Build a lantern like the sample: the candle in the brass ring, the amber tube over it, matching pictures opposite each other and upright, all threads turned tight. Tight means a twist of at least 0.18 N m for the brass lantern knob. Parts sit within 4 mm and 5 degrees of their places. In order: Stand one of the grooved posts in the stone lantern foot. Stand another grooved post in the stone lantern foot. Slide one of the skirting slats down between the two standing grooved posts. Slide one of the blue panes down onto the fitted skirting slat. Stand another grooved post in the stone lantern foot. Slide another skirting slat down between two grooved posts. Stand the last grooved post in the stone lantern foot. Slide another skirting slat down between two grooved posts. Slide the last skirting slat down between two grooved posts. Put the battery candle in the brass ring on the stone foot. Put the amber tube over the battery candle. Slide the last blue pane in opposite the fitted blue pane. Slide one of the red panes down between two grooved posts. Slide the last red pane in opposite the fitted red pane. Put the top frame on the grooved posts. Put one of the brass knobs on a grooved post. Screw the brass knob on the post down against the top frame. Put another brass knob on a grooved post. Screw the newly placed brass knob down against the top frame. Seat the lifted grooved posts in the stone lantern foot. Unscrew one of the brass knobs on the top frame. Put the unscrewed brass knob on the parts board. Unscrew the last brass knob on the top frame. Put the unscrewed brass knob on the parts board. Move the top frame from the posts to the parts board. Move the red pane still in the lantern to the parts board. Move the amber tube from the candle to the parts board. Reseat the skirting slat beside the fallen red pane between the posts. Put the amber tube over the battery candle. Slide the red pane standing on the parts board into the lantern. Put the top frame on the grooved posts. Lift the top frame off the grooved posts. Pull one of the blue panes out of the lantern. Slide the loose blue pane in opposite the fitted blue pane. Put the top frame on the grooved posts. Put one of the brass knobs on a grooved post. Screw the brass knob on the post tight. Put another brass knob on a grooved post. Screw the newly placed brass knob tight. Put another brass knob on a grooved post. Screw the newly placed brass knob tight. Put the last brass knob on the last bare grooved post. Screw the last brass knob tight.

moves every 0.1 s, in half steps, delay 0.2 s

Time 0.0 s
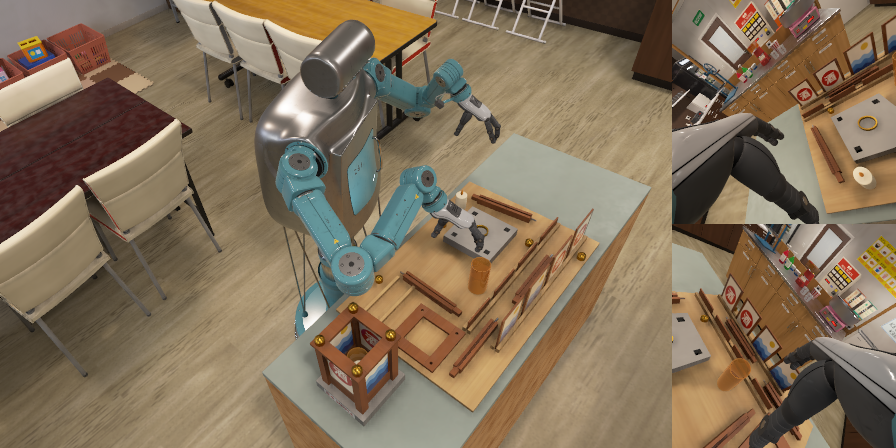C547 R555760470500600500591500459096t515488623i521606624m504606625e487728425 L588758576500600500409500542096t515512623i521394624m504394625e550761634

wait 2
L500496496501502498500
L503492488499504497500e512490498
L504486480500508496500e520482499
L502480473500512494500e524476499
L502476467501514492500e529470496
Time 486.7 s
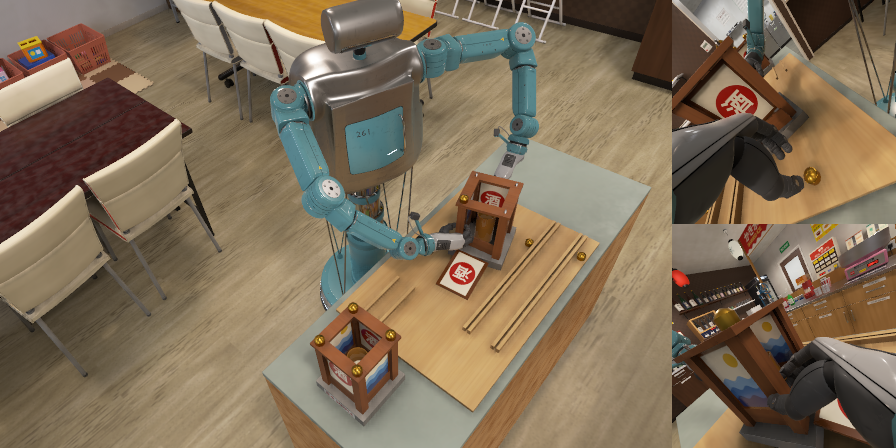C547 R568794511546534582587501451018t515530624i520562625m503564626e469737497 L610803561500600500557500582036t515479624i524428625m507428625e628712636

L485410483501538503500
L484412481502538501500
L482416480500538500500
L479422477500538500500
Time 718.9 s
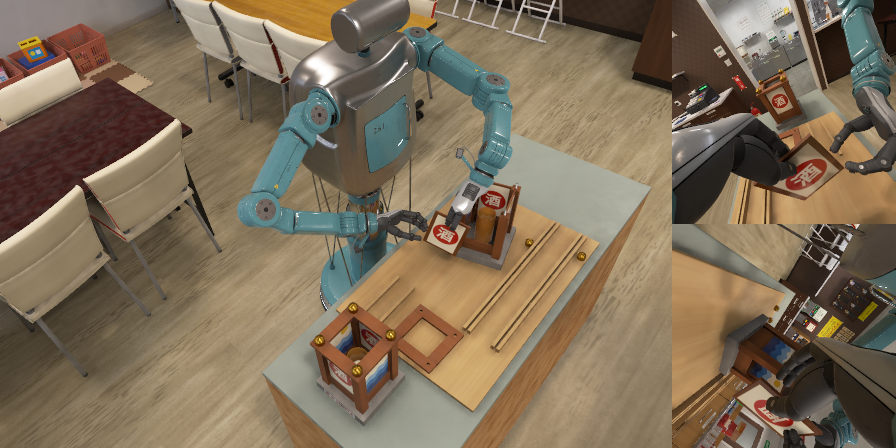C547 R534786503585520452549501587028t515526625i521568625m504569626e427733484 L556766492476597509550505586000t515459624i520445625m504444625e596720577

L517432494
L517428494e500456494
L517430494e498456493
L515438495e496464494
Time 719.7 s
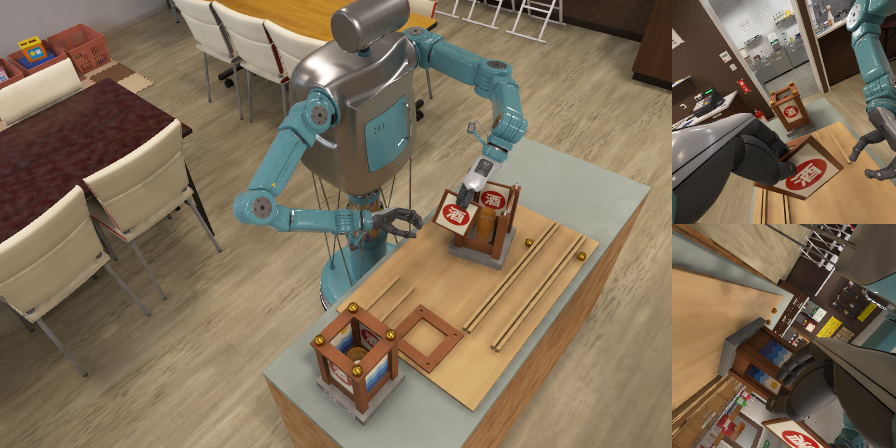C547 R532785504585520452549501587028t515526625i521568625m504569626e425731485 L561744490476597509550505586000t515459624i520445625m504444625e596708576

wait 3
R498500488510510502500t501495500i500505501m500504500 L519484516498500495500
R495502474520520504500t501490500i500509501m500509500 L542468536494498487500
R495502470526526504500i500508500 L560454549492498482500
R495502468527526502500 L565452553491498479500
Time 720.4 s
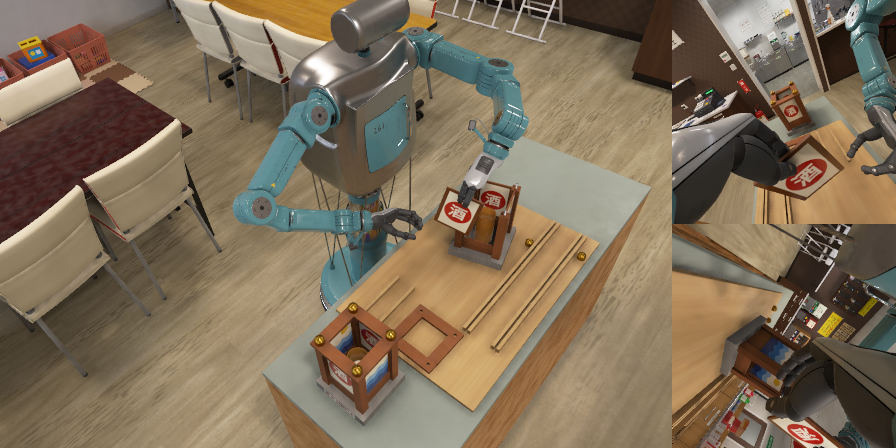C547 R532785502583523449553498585032t515524625i521570626m504570626e424731485 L564742492479597507550504586000t515459624i520445625m504444625e597708577

R495502468525526501500 L562460550493498480500e544466562
R496502466525526501500i500501500 L553474545494498483500e535474553
R495502468526526504500 L535504531495500490500t500484493e525494540
R495502468526526504500 L519528516498500495500e515512523
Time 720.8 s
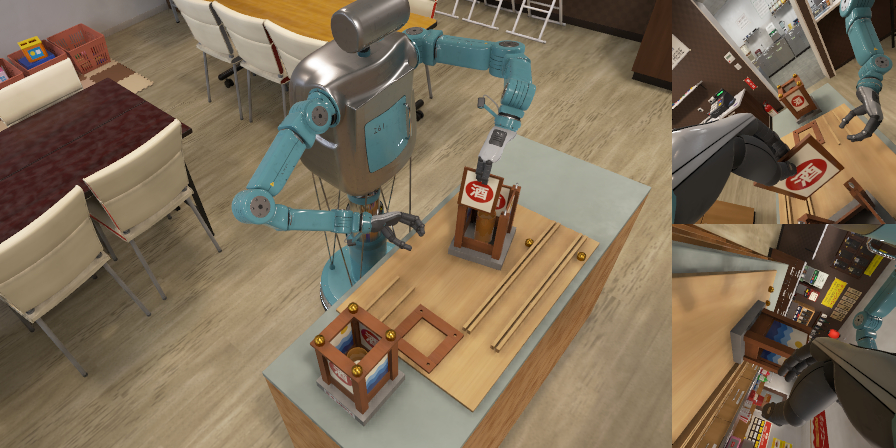C547 R530786495572535440568483571046t515516625i521577625m504577626e424731486 L578733503493600501549503587000t515459624i520445625m504444625e608701589

R496502466525526501500 L507526505
R494502465525526501500
R494502465527526502500
R496500466526526504500
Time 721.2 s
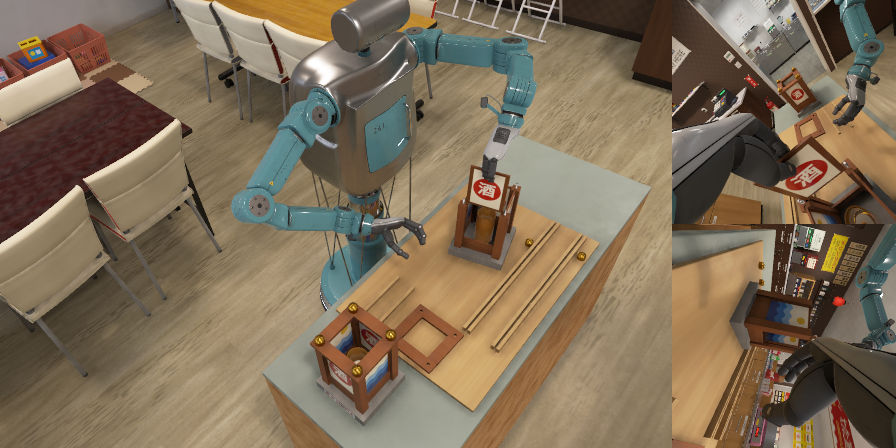C547 R529787489560547436579474555047t515516625i521577626m504577626e423730486 L582737506497600499549502587000t514459624i520445625m504444625e611701595

R496502466525526503500
R496502466525526501500
R496502466527526502500
R496502466526526504500
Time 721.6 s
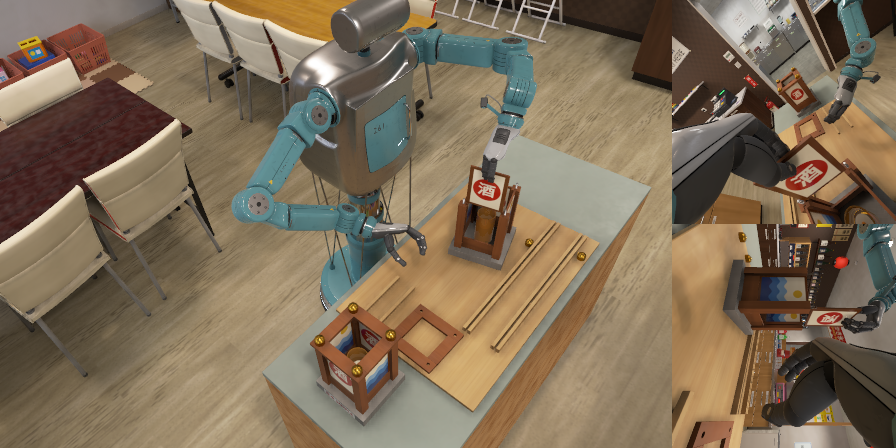C547 R527788481545563436589466530047t515516625i521577626m504577626e424729485 L582737506497600499549502587000t514459624i520445625m504444625e611702595

R495502464525526503500
R495502464525526501500
R495502464525526501500e508488490
R497502464526526504500
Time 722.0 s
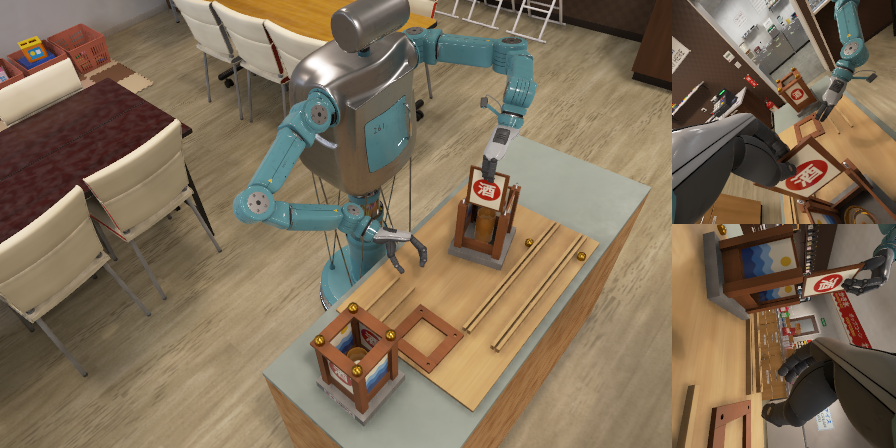C547 R526789473532575442593465506047t515516625i521577626m504577626e425728484 L582737506497600499549502587000t514459624i520445625m504444625e611702595

R497502464526526504500
R495502464527526502500
R493502463525526501500
R495502464525524503500
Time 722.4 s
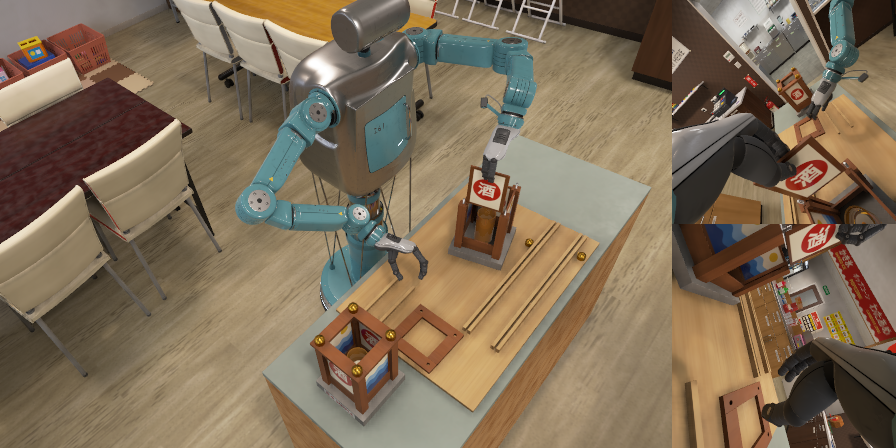C547 R525790466520586453593468481047t515516625i521577626m504577626e426726482 L582737506497600499549502587000t514459624i520445625m504444625e611702595

R495504464526524504500
R496504462527526502500
R495504464525526501500
R495504464525526503500
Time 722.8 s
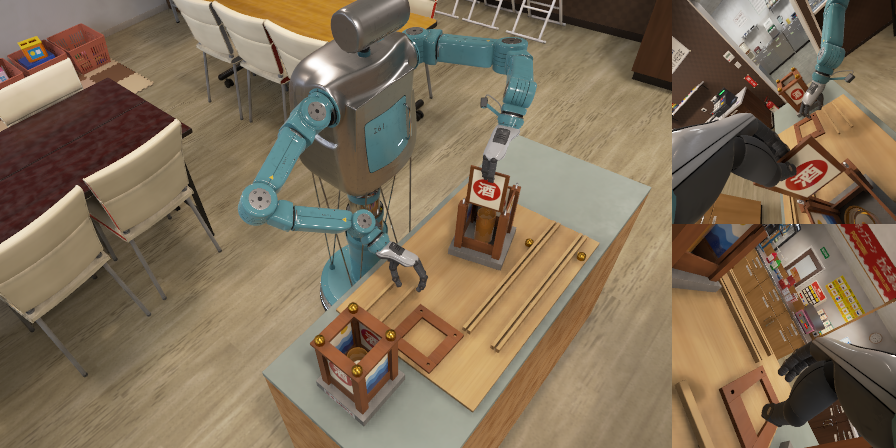C547 R523791459511594468588476459047t515516625i521577626m504577626e428724481 L581737506497600499549502587000t514459624i520445625m504444625e611702595

R493502463526526504500
R493504463527526502500
R493504463525524501500
R496502466523522502500
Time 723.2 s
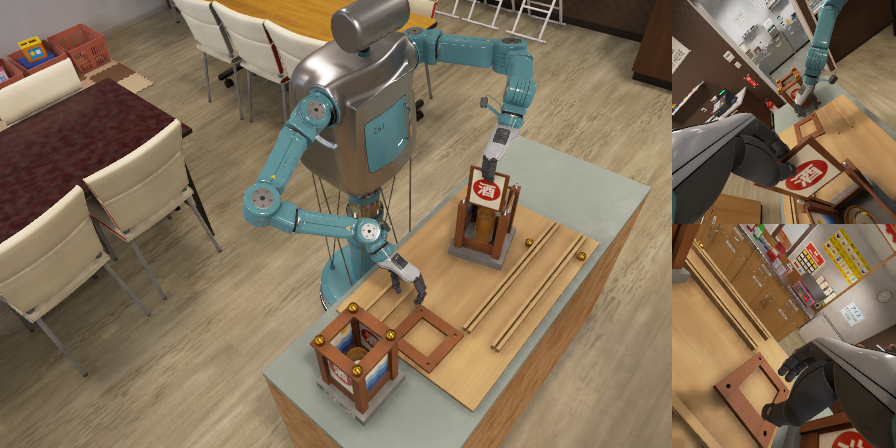C547 R521792451504599485578488439047t515516625i521577626m504577626e431724479 L581737506497600499549502587000t514459624i520445625m504444625e611702595

R497502480513514501500
R498502493504506501500
hold
R499500502500500500500
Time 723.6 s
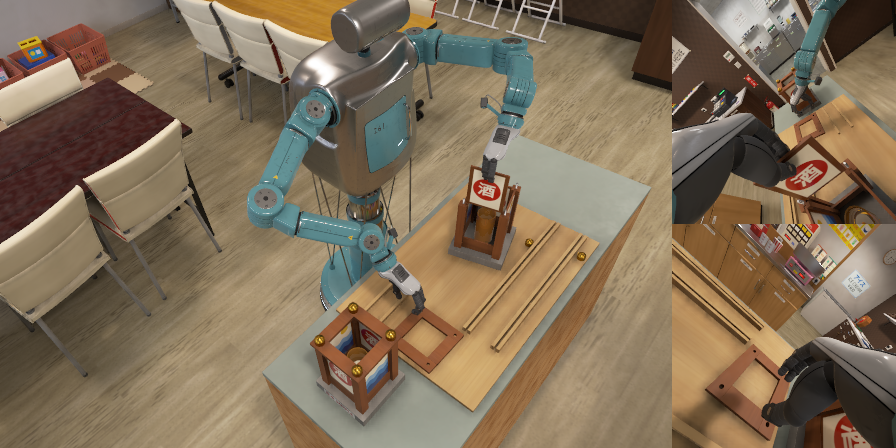C547 R521793446502600498569497428047t515516625i521577626m504577626e434724478 L582737506497600499549502587000t514459624i520445625m504444625e611702595

hold
R500500500 L499500502498496499500
L499500502496494500500
L499502502t502484494
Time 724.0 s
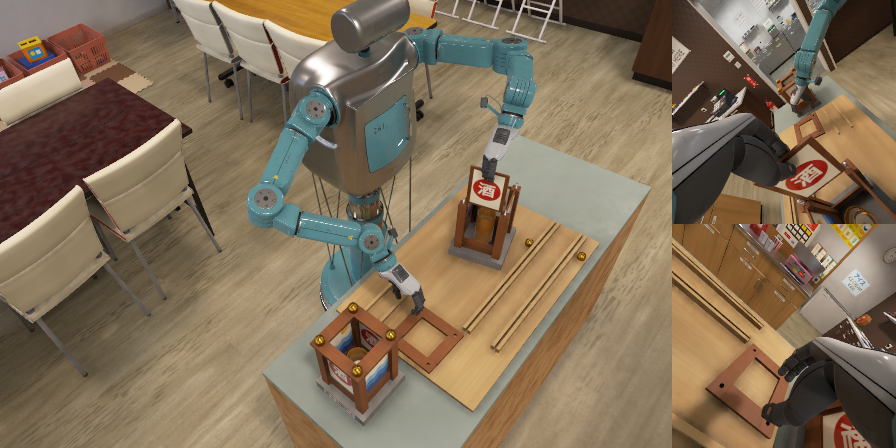C547 R520793446502600498569497428047t515516625i521577626m504577626e434724478 L581737506497600499549502587000t514459624i520445625m504444625e611702595

L502506501498498499500
hold
hold
hold
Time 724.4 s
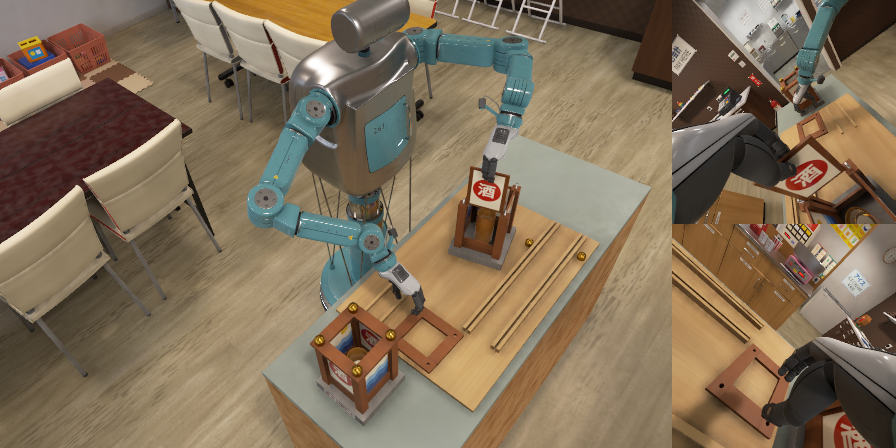C547 R520793446502600498569497428047t515516625i521577626m504577626e434724478 L582738506497600497546504589000t514460624i520445625m504444625e612702596

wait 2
L497496501
L497494501
L500498500
L500504500
hold
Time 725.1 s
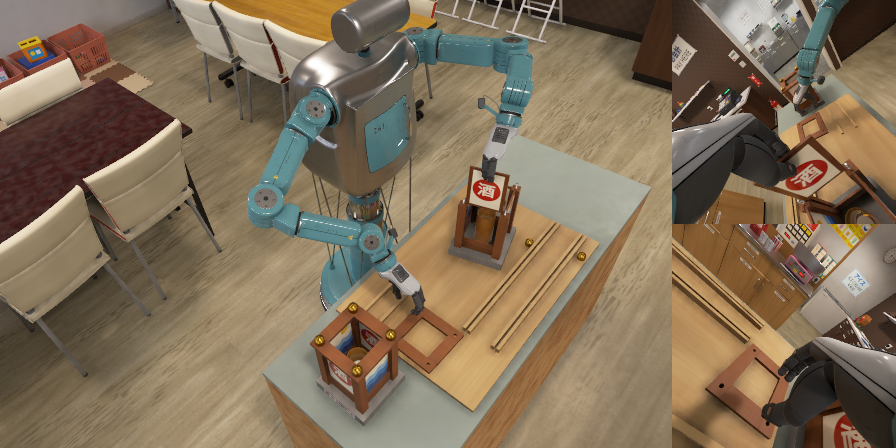C547 R520793446502600498569497428047t515516625i521577626m504577626e434724478 L581737506497600497546504589000t514460624i520445625m504444625e612702596

hold
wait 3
L502502501
L502506501
L500508500
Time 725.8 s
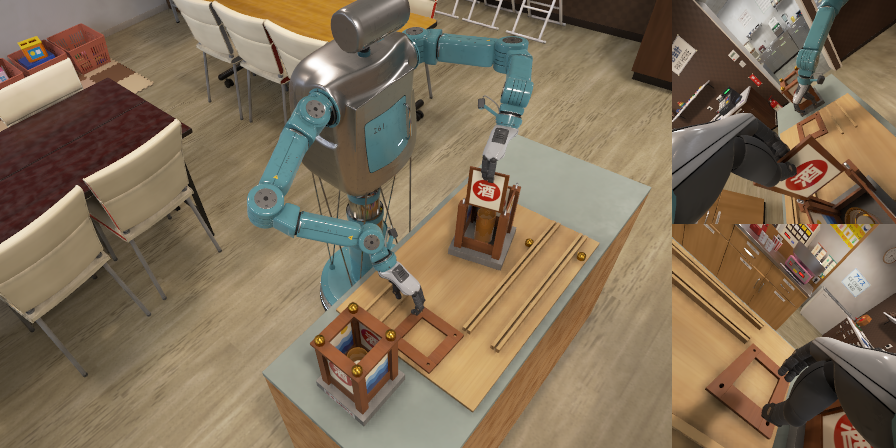C547 R520793446502600498569497428047t515516625i521577626m504577626e434724478 L581737506497600497546504589000t514460624i520445625m504444625e612702596

L500510500
hold
hold
L500500500
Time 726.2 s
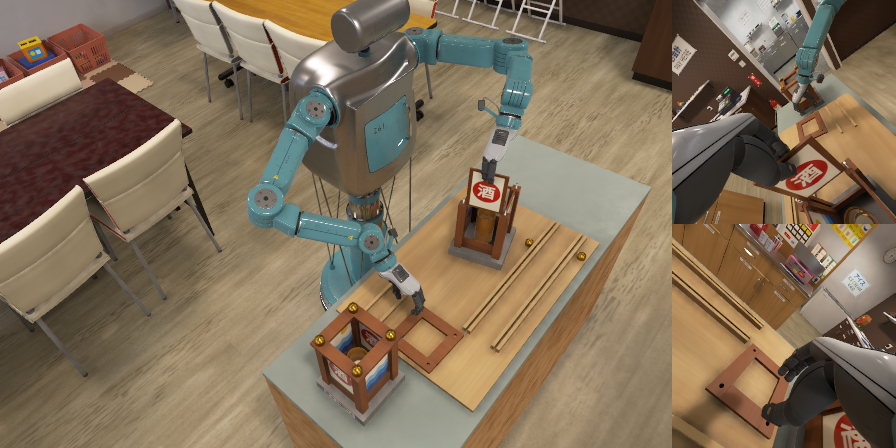C547 R520793446502600498569497428047t515516625i521577626m504577626e434724478 L581739506497600497546504589000t514460624i520445625m504444625e613703597

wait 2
L500530500
L500560500
L500578500
L501580498e500532500
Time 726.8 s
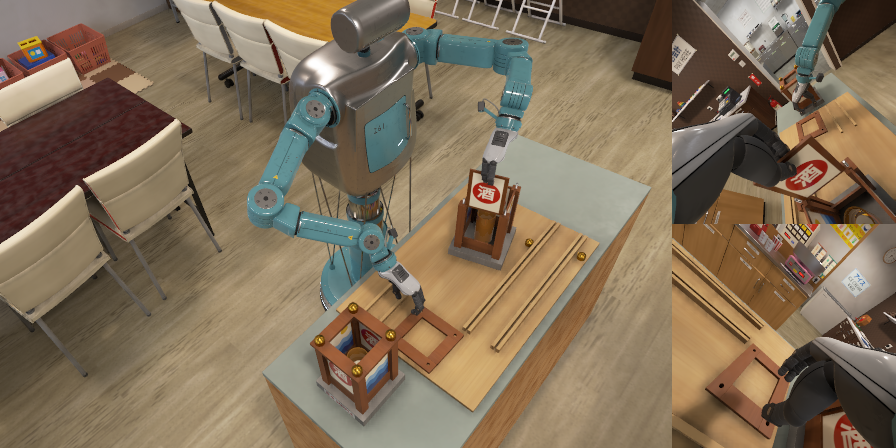C547 R520793446502600498569497428047t515516625i521577626m504577626e434724478 L581741506498600497546504589000t514460624i520445625m504444625e613704597

L501584498
L501580498
L500570500502500501500
L500554500
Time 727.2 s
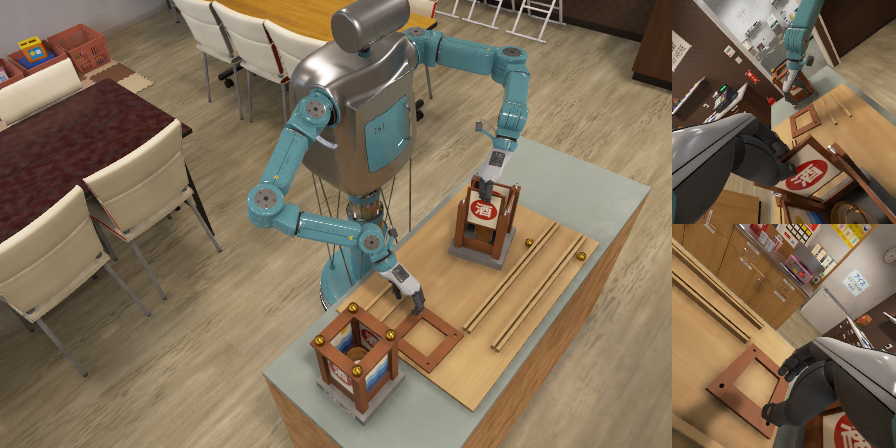C547 R520793446502600498569497428047t515516625i521577626m504577626e434724478 L582759506497600497546504589000t514460624i520445625m504444625e613712597

L500542500
L500534500
L500520500
L500506500
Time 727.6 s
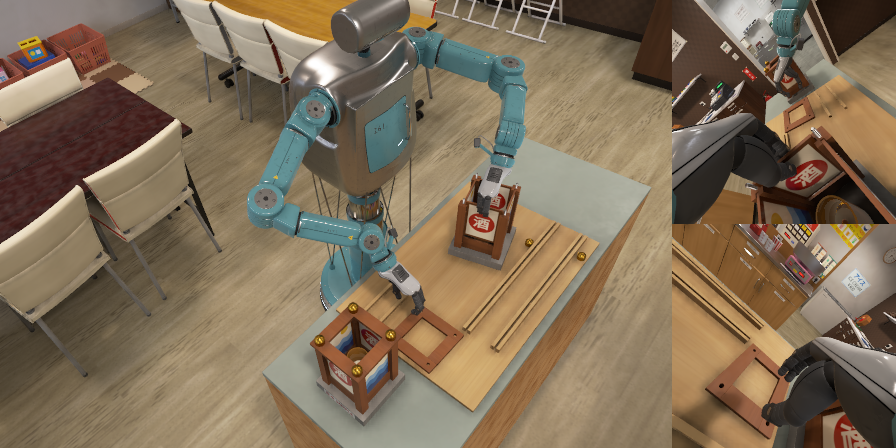C547 R520793446502600498569497428047t515516625i521577626m504577626e434724478 L582770506497600498546504589000t514460624i520445625m504444625e612719597

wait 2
Lt500492497i500506498m500503498
Lt501500500i500501500m500501500
Lt500501500i500499500m500499500
Lt500501500i500498500m500498500
Lt500502500i500498500m500497500
Lt500502500i500497500m500497500
Lt500508500i500493500m500493500
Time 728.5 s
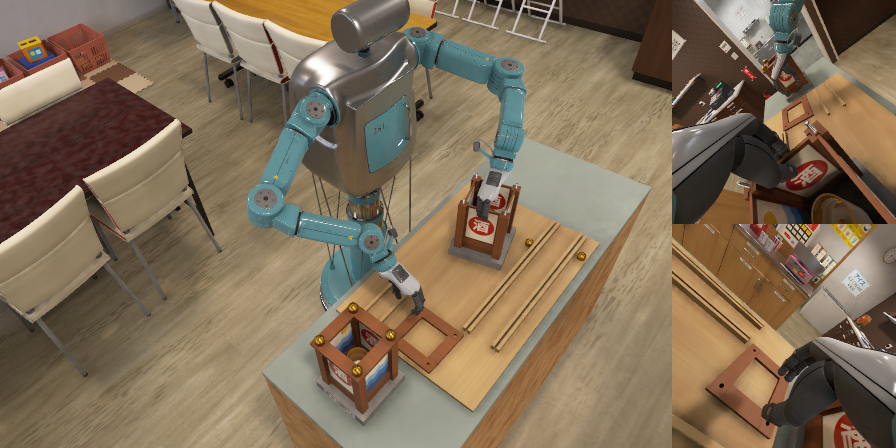C547 R520793446502600498569497428047t515516625i521577626m504577626e434724478 L582774506497600498546504589004t514462624i520444625m504443625e611721597

Lm500495500
Lt501506500
hold
hold
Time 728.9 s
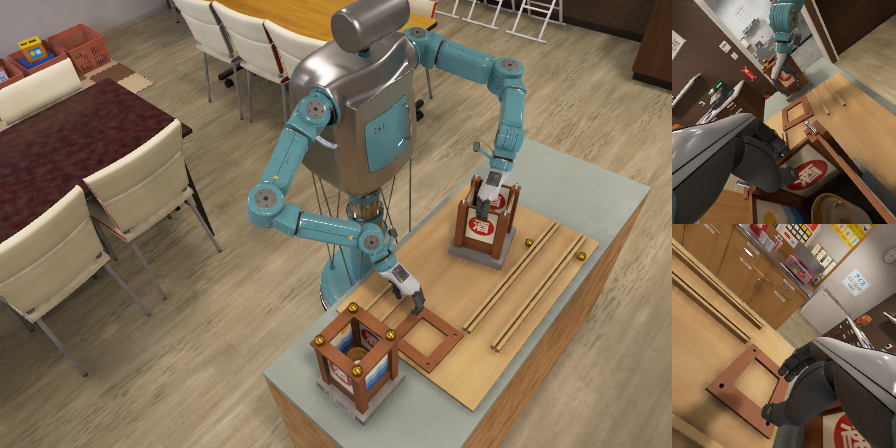C547 R520793446502600498569497428047t515516625i521577626m504577626e434724478 L582774506497600498546503589016t514468624i520438625m504437625e611721597

Li501500500
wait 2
R500536500 L499470502
R500572500 L503442508500496500500
R501590503 L521440534501486498500e525458540
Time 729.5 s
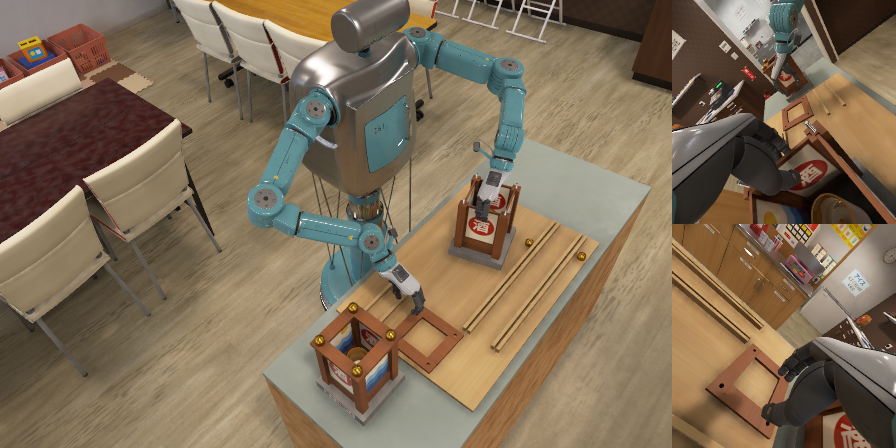C547 R521794446502600498569497428047t515516625i521577626m504577626e434724478 L582773506497600498546503589019t515470624i521436625m504436625e611721597

R501582503 L537458564500474500500e536462572
R501550503 L545468582502466501500
L548474585502464501500
L546474585502464501500
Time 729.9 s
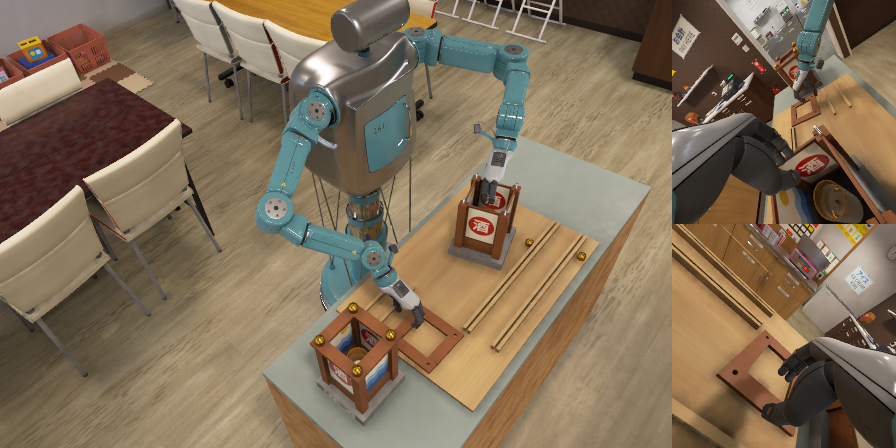C547 R521811446502600498569498428047t515516625i521577626m504577626e438731479 L587762515498600497534504594019t515470624i521436625m504436625e616713605

L546476585502464501500
R499500502 L547474583503464499500
L547474583503464499500
L547474583502466501500e496480587
